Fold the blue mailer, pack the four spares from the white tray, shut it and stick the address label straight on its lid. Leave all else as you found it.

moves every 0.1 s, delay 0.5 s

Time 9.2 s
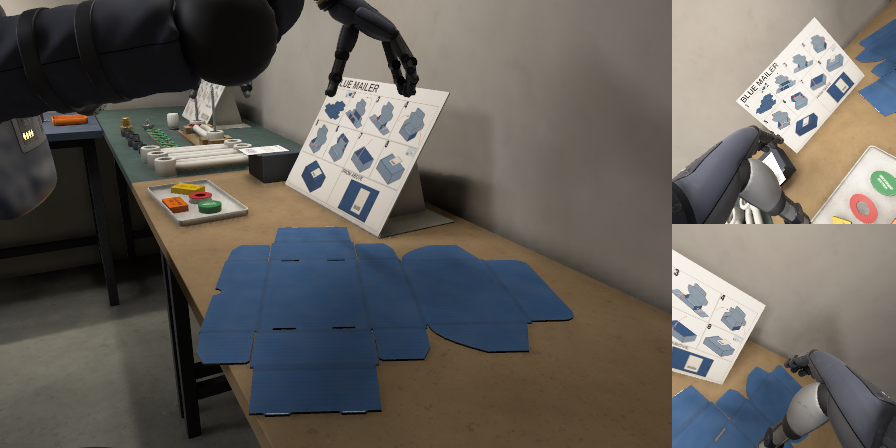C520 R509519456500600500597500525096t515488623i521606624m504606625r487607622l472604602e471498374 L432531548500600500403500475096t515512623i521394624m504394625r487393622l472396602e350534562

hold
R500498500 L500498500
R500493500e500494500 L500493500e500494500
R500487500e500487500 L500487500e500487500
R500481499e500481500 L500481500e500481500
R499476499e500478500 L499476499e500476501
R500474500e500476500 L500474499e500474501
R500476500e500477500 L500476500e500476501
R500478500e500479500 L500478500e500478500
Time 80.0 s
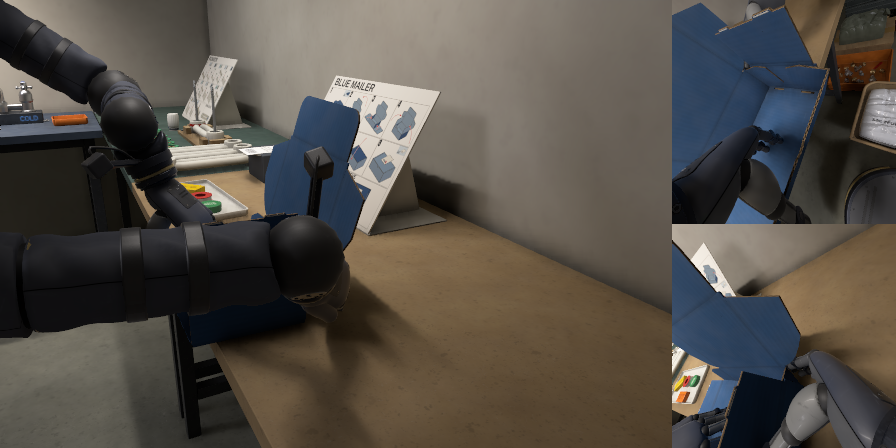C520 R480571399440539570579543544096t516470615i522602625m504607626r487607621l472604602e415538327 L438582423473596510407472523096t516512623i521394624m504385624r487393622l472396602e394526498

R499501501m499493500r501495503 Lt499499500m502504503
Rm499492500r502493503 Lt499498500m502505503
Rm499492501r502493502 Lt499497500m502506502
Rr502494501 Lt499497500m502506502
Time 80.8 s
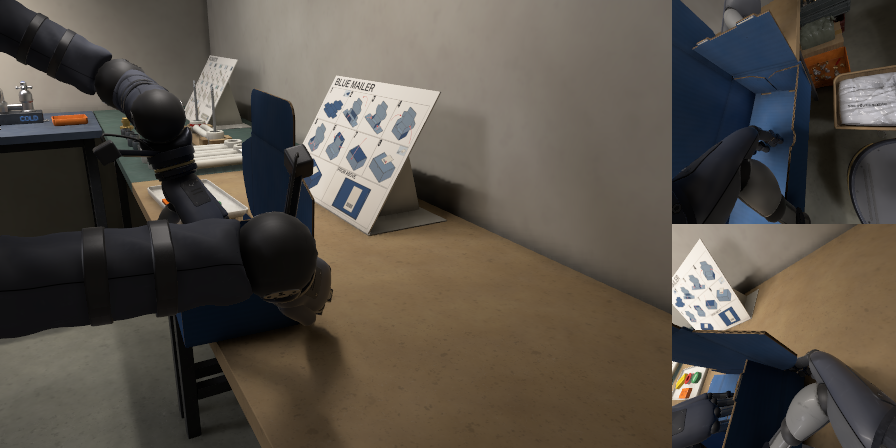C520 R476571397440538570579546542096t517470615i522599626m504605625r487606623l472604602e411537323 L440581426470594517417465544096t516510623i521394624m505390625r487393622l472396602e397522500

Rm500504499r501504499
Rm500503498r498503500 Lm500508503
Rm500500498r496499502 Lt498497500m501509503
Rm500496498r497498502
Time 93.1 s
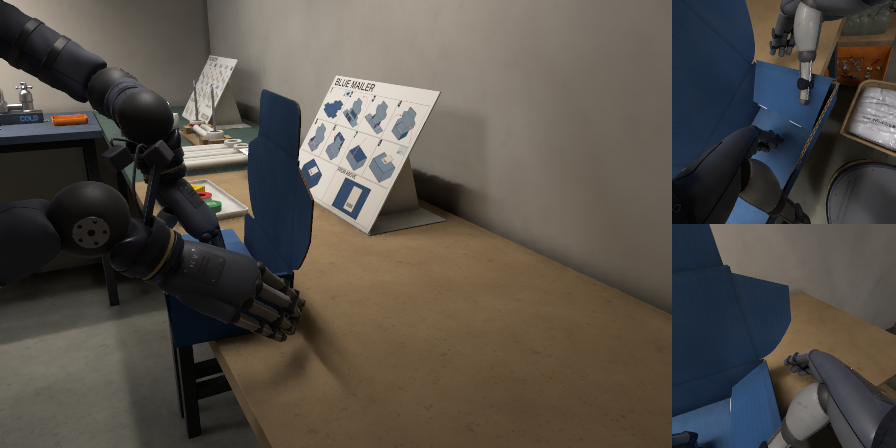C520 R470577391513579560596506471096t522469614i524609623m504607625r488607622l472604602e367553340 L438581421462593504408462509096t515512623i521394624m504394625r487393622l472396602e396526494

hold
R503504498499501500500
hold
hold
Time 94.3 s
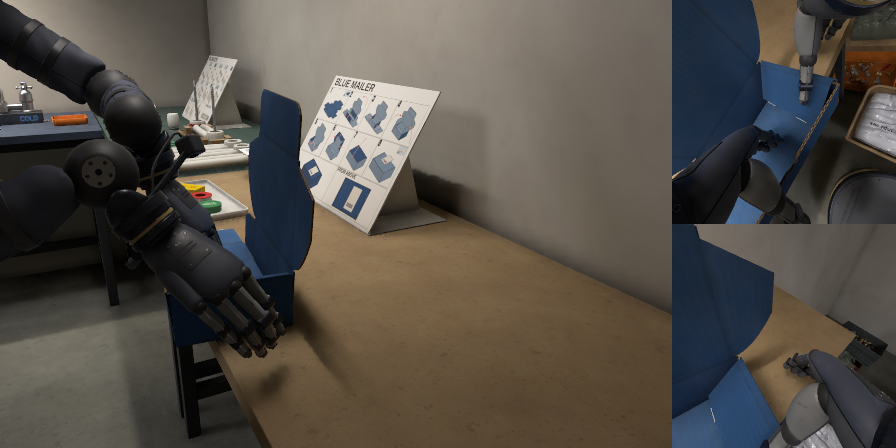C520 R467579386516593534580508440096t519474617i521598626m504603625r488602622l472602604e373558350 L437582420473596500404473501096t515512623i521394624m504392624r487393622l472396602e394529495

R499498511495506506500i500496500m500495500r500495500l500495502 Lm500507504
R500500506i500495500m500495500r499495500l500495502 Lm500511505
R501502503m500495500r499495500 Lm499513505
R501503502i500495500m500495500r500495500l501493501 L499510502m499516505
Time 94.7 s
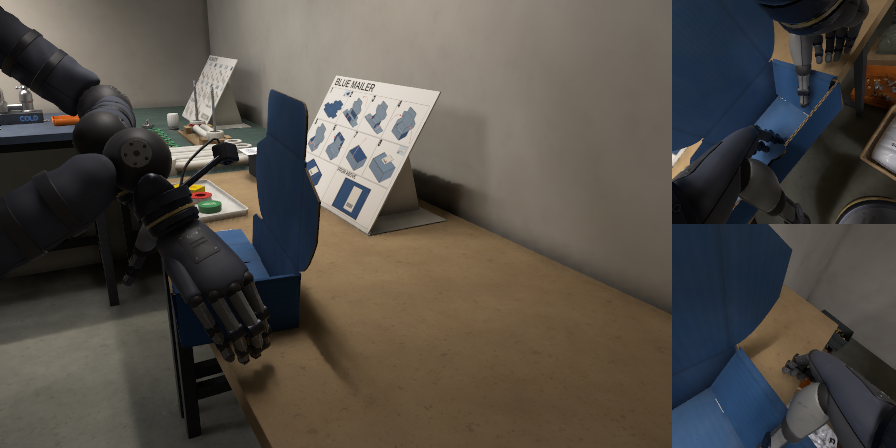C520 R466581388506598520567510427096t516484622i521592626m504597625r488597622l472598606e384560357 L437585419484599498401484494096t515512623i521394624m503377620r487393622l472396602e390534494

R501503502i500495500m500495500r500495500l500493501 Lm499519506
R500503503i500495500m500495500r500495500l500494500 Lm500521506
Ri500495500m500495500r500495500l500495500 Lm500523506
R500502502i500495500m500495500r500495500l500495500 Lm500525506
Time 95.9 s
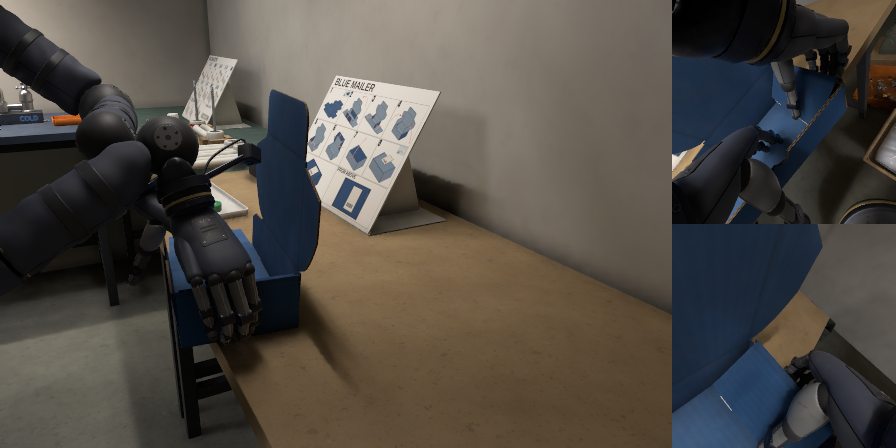C520 R465582393500599514561511422075t515487623i521574626m504578625r487578622l472578609e388561363 L438584419485599499401485493096t515512623i521395624m504387623r487393622l472396602e391533494

Ri500494500m500495500r500495500l500495500 Lm500516502
Ri500499499m500495500r500495500l500495500 Lm500511502
Rm500495500r500495500l500495500 Lm500504503
Rm500495500r500495500l500495500 Lm500501503
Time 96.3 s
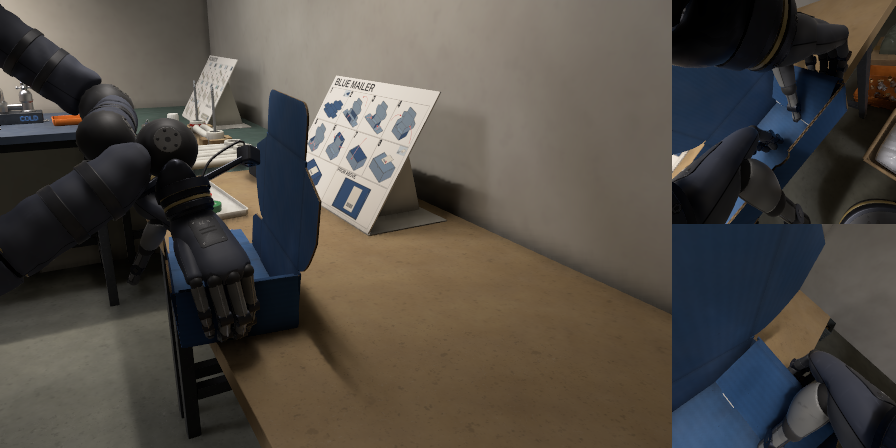C520 R464583394500599514561511422068t515487623i521568626m504572625r487572622l472571609e387561363 L439584419485599499401485493096t515512623i521395624m504398625r487393622l472396602e391533494

Ri500501500m500495500r500495500l500495500 Lm500498503
R500500501i500501500m500495500r500495500l500495500 Lm500495502
Rm500495500r500495500l501495500 Lm500493502
R501501500i500501500m500498500r500495500l501495500 Lm500490501
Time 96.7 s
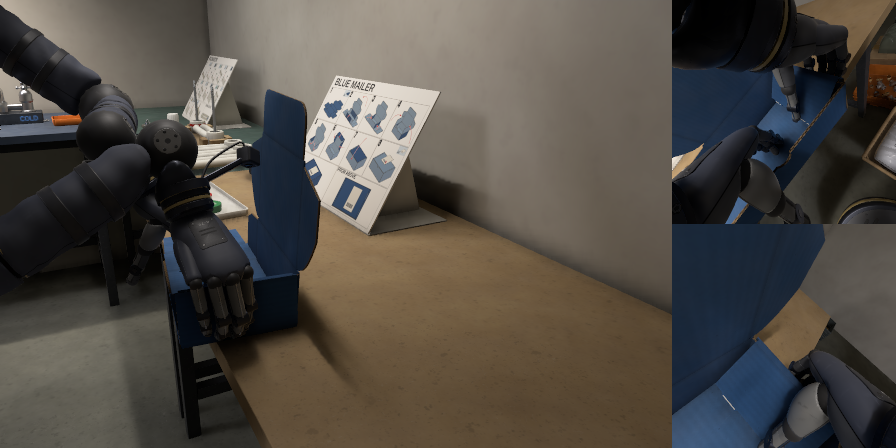C520 R464583394500599514561511422064t515486622i521564625m504566625r487566622l472565609e387561363 L438584419484599499402484493096t515512623i521395624m504408626r487393622l472396602e391533494

Rt500523505i500493499m500496498r500499500l500502500 Lm500488501
Rt501541504i499484495m500492495r500501500 Lm500486500
Rt502554499i499478491m501488493l500504500 Lm500484500
Rt502539497i499478491m501487493 Lm500483500
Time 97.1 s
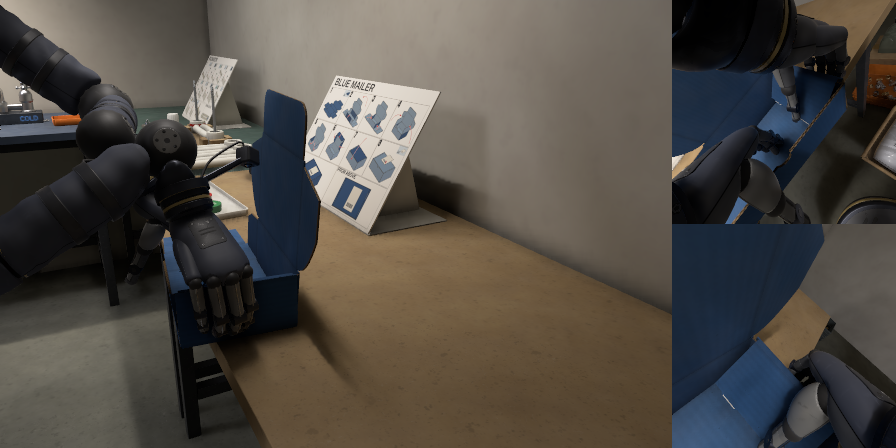C520 R464583394500599513561511422062t515487623i521566625m504560626r487559622l472559609e387561363 L438584419484599499402484493096t515512623i521395624m504406626r487393622l472396602e391533494

Rt501524495m501488495r500499500l500499500 Lm501481499
Rt503536482i499466489m501477494r500491500l500491500 Lm501479498
Rt502537482i498464488r500489500l500489500 Lm501477498
Ri498464485 Lm501475497
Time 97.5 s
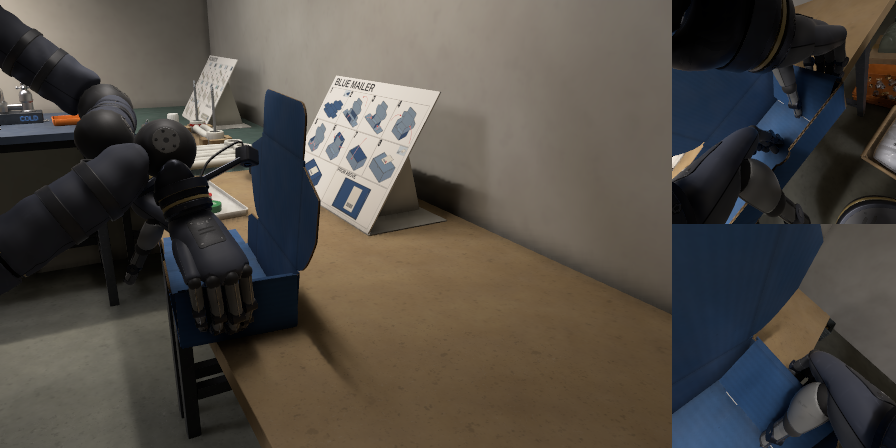C520 R464583393500599513561510422034t515511627i520562624m504558624r487557622l472559609e387561363 L437584419484599499402484493096t515512623i521395624m504404626r487393622l472396602e391533493

Rt501528486i497466483m502481490 Lm502474496
Lm503476496
Rt500526488 Lm503479496
hold
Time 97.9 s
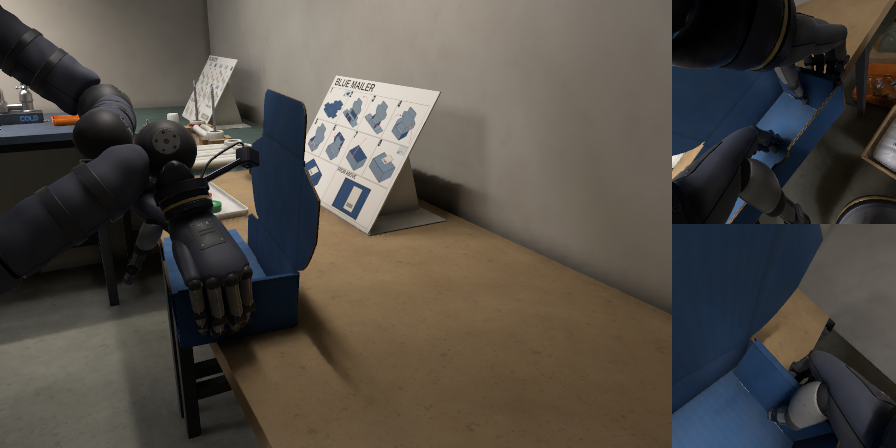C520 R464582393501599513561510421014t517526625i520557626m504553626r487553622l472555610e387561362 L437584419484599499402484493096t515512623i521395624m503403626r487393622l472396602e391533493

Lm504488498
Lm503493499
L500509503m503498500
R500501502 L500501503m502503502
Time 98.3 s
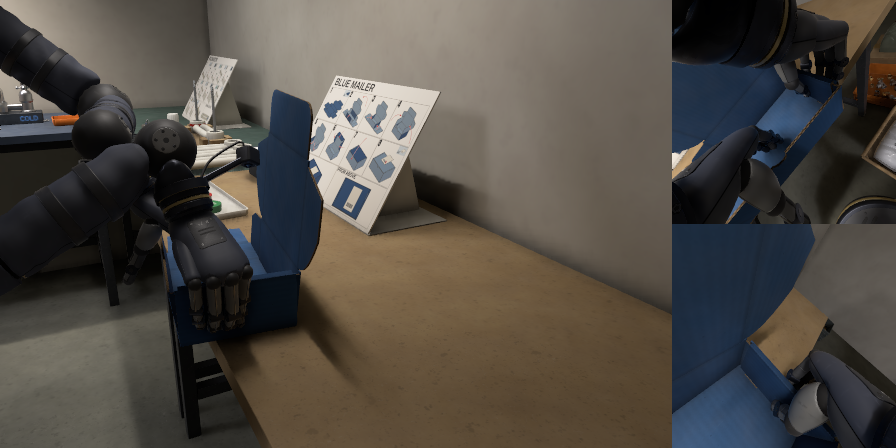C520 R464582392501599513561509421003t518531622i521551626m504547625r487547622l472549609e387561362 L437584419484599499402484492096t515512623i521395624m503390624r487393622l472396602e391533493

R501501499 L499494502499500506500m502507503
R503500499501495501500t498529487m501488492 L497493497499496505500m501509504
R504500500500491501500 L495496492499492503500m500510502
R504500500500489500500 L495499489500490501500m498509501
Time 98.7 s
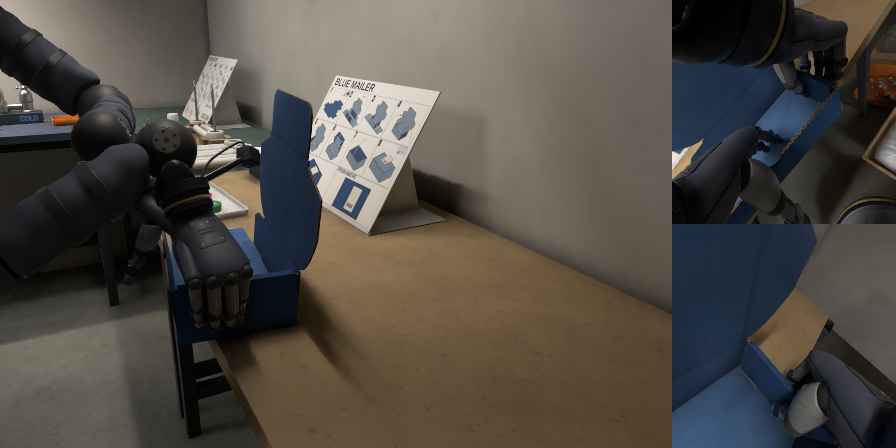C520 R464582393501599513561510421003t518530622i521550626m504546625r487547622l472549609e387561363 L437584419485599499402485492096t515512623i521395624m504378622r487393622l472396602e390533494

R504500500500490500500 L495500490500490501500
R502500499500494500500i497476486 L497500494
R501500500 L499501499
L500505501m500501500
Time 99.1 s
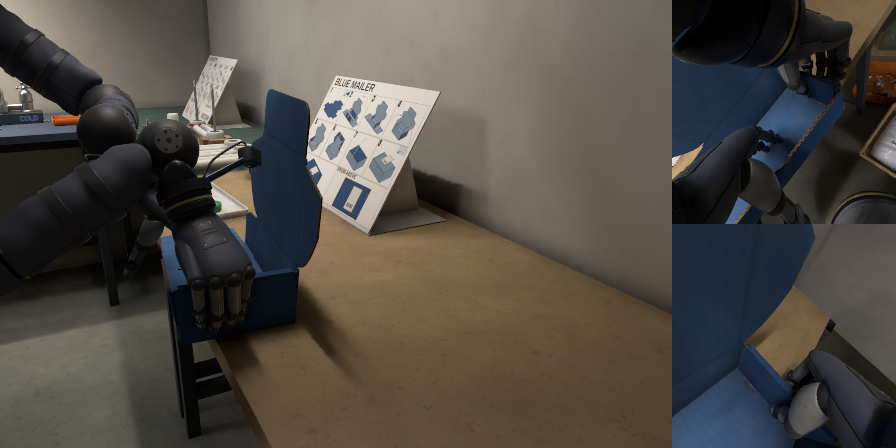C520 R465583393499599513564511424003t517528623i521547625m505544624r487547622l472549609e388561361 L436582419480598498403480488096t515512623i521395624m506385625r487393622l472396602e391534492

L500509501
L500511500
L499514501
L499514501
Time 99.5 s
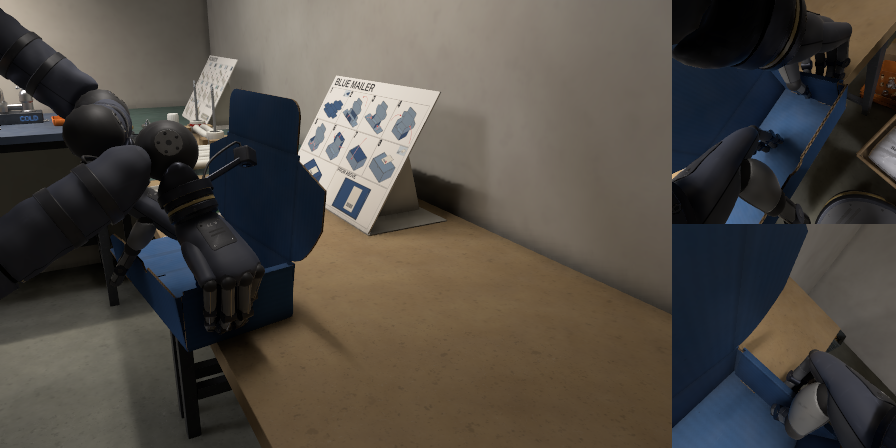C520 R466583392497599513572511432004t515527623i521547624m505544625r487547622l472549609e388560358 L435582415479598495405479478096t515512623i521395624m504393625r487393622l472396602e390535487

hold
Lm502498502
Lm502497502
Lt500497501
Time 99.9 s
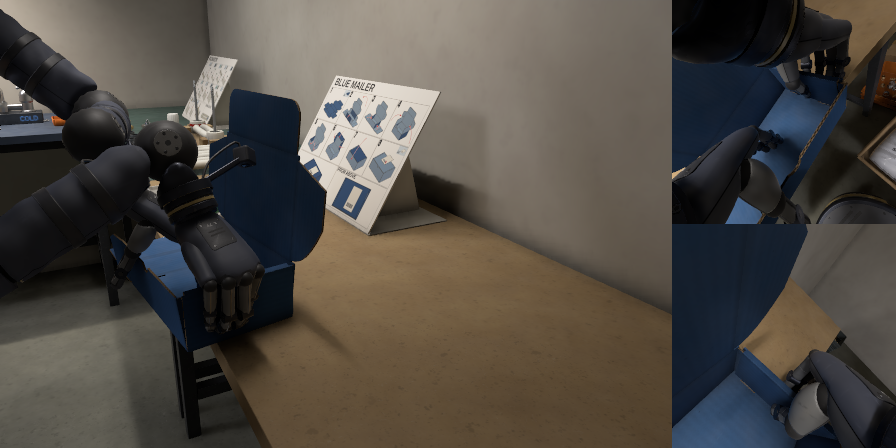C520 R466583393498599513572510432004t516527622i521547624m505545625r487547622l472549609e388560358 L435584415481598495404481478096t515513623i521395624m503395624r487393622l472396602e390535487

Lm503496502
hold
Lt501497501m503495502
Lt501496501
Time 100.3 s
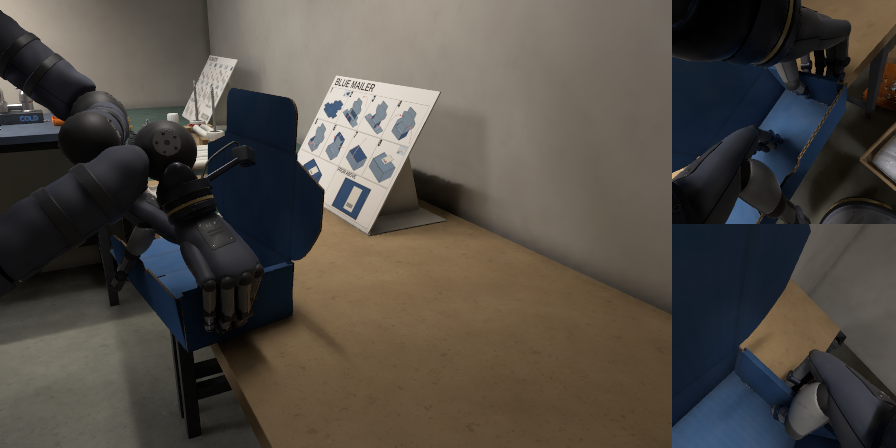C520 R466583393498599513572510432004t516527622i521547624m505545625r487547622l472549609e388560358 L435584415483599496404483477096t515513623i521395624m503396625r487393622l472396602e390536487

Lm503494501
hold
Lm504493501
Lm504492501
Lt500501499
Lm504491500
L498513501
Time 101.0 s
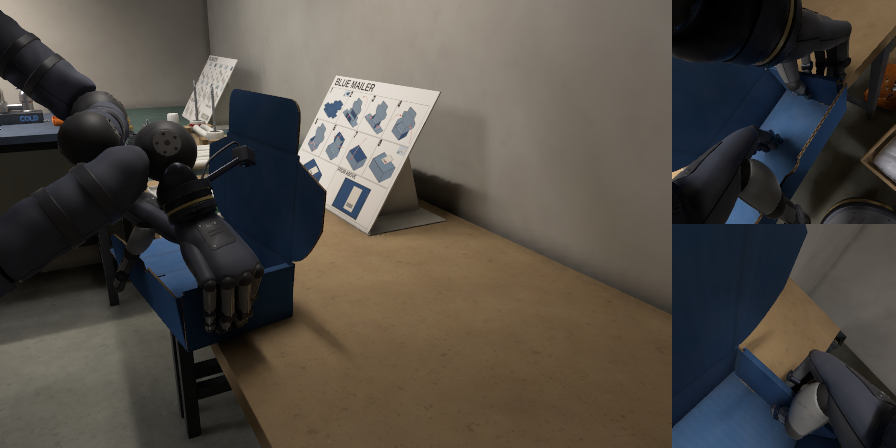C520 R466583393498599513572510432004t516527622i521547625m505545625r487547622l472549609e388560358 L435584415484599496404483477096t516510623i521395624m503396625r487393622l472396602e390536487

Lt499500500m504490500
Lt499501501
Lm504490499
Lt500501500
Lm504490499
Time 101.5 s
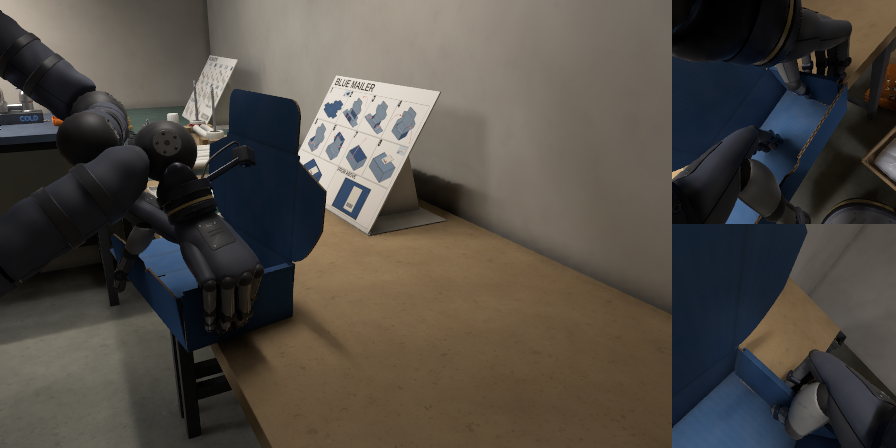C520 R466583393498599513572510432004t516528622i521547625m505545625r487547622l472549609e388560358 L435584415484599496404484477096t516511623i521395624m504396626r487393622l472396602e390536487

Lm503490499
hold
R501503500 Lm503489500
R501506500t499531487m501489493
R500509500
R500511500
R500511500
R500511500
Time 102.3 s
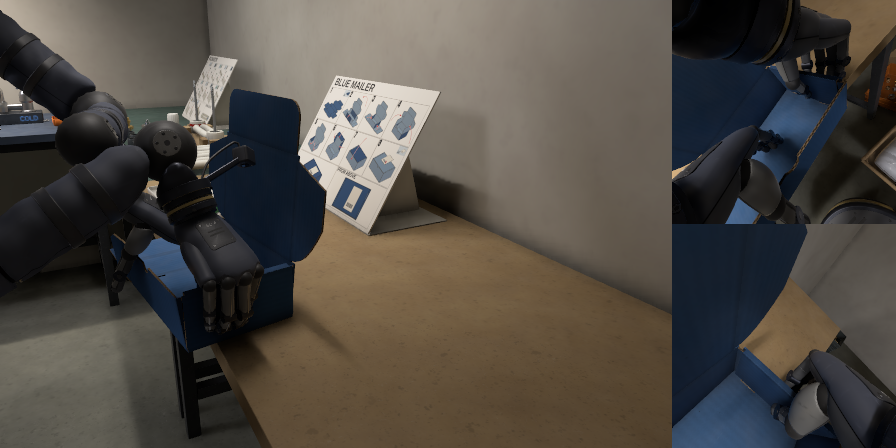C520 R466583393498599513572510432004t516528622i521547625m505545625r487547622l472549609e388560358 L435584415484599496404484477096t515512623i521395624m504395625r487393622l472396602e390536487

hold
hold
Rt504533486i497477487m501491494
hold
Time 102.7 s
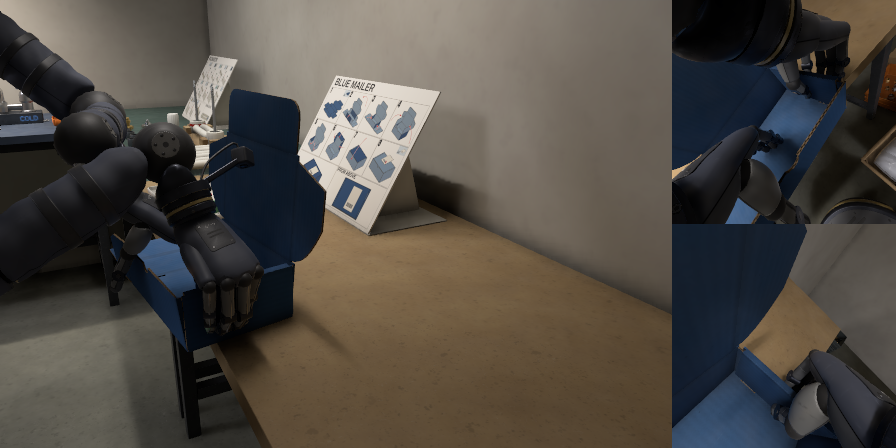C520 R466583393499599513572510432003t515527622i521546624m504544624r487547622l472549609e388560358 L434584415484599496404484477096t515512623i521395624m504393625r487393622l472396602e390536487

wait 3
Lm503490499
hold
hold
Rt502532488i497478488
Rt501516496i499489495m500496498
Rt500499500i500501500m500501500 Lm503491499
Rt500499500i501502501m500502500r500502500l500502500
R500508500500500501500t500498500i502503501m500503500r500504500l500504500
Rt500497500i501503501m500503500r500505500l499505500
Rt499493500i500515501m500515500r500511500l500513500
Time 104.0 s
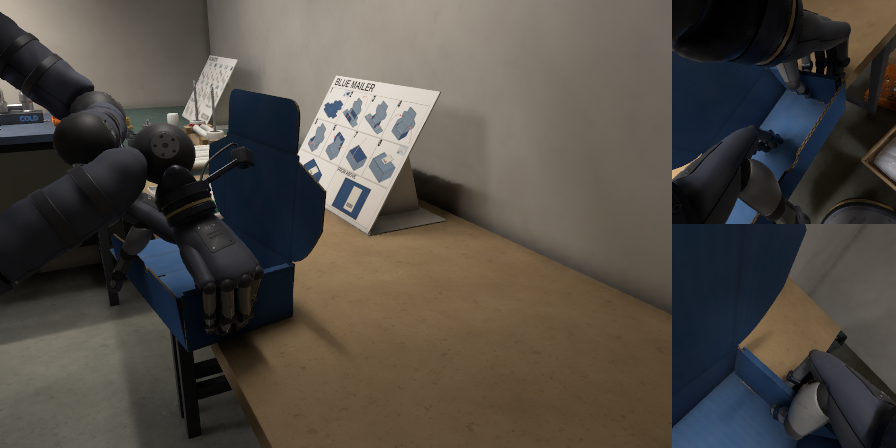C520 R466583392499599513572510432004t516527623i520546624m505544624r487547622l472549609e388560358 L434584415484599496404484477096t515512623i521395624m504393625r487393622l472396602e390536487

Rt499491501i500522499m500521501r500514500l500517500
Rt499496501i500516499m500517501r500517500 Lm503490500
Rt499502501m500509501r500510500l500509500
Rt500506501r500506500
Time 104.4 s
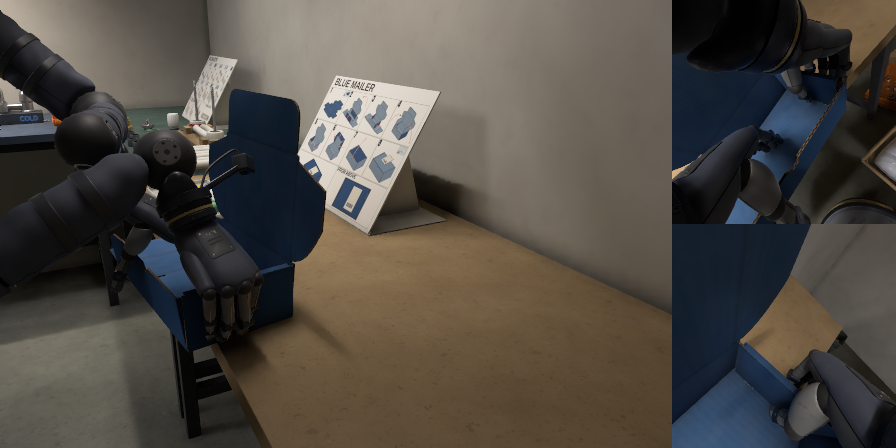C520 R466585392498599513572511432010t517524623i521550626m505548624r487550622l472552609e387560358 L435584415484599496404484477096t515512623i521395624m504394625r487393622l472396602e390536487

Rt500507500
Rt500505500l501501500 Lm503489500
R502500501
R501498502
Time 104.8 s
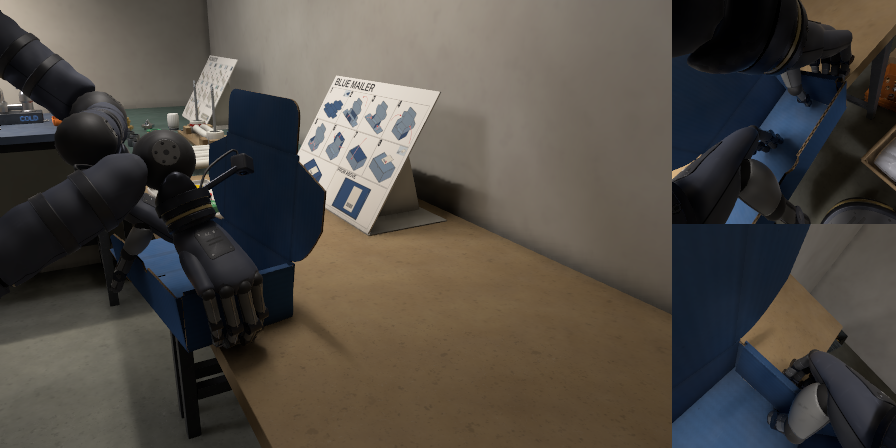C520 R466585393498599513572511432035t515518624i521569625m505567625r487567622l472569609e387560358 L435584415484599496404484477096t515512623i521395624m504394625r487393622l472396602e390536487

R501496503
R500496503e503500499 Lm503489499
R501498502
R502500500
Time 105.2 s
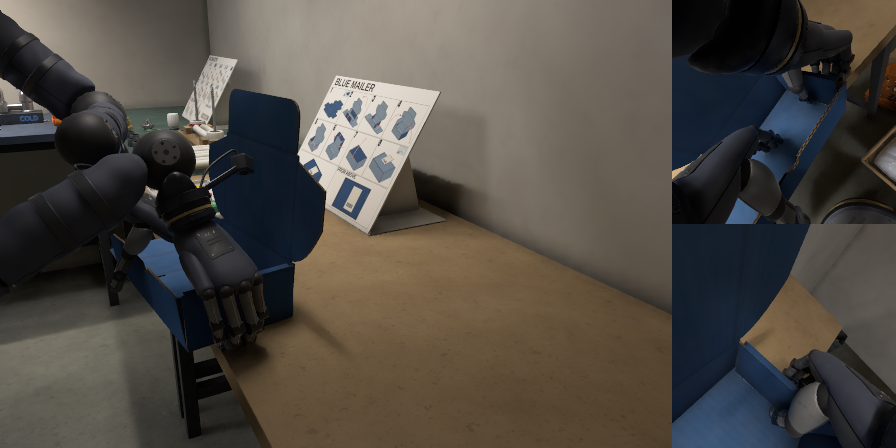C520 R466585393498599513572511432029t515525624i521569625m505568625r487569622l473571609e387560358 L435584415484599496404484477096t515512623i521395624m504394626r487393622l472396602e390536487

R502501500
R501501501
R500500503
R500500503 Lm503488498
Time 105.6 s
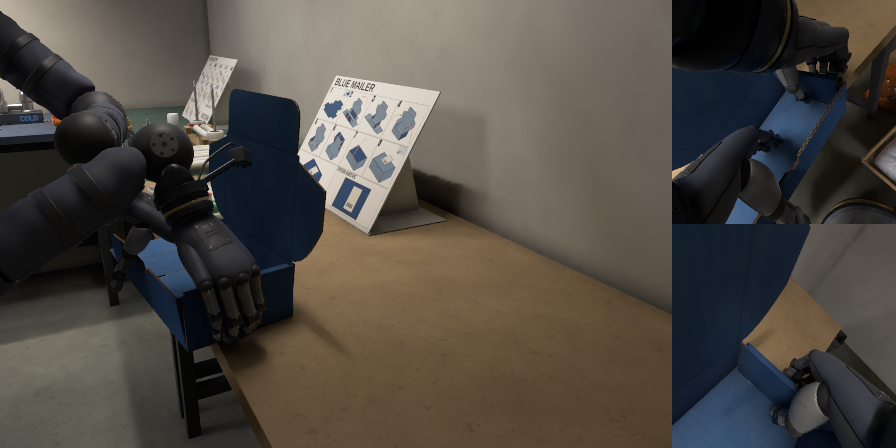C520 R465583394498599513572510432029t515525624i521569625m505568625r487569622l473571609e388560358 L435584415484599496404484477096t515512623i521395624m504394626r487393622l472396602e390536487

R501500502
hold
R502490500
R502472500
